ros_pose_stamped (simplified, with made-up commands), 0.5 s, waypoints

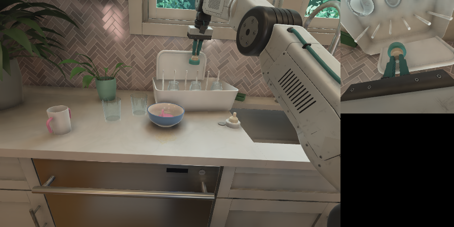R 1075 53 256, 29 2 -96, -7 100 0, 12. Camera 159 299 328, 90 -13 -41, -12 -99 5
pose: {position: {x: 1.0751, y: 0.0534, z: 0.2558}, orientation: {x: -0.034, y: 0.989, z: 0.004, w: 0.146}}
gripper: {position: 0.0116}

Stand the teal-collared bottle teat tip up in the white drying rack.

pose: {position: {x: 1.0827, y: 0.0265, z: 0.2527}, orientation: {x: -0.034, y: 0.988, z: 0.001, w: 0.153}}
gripper: {position: 0.0101}
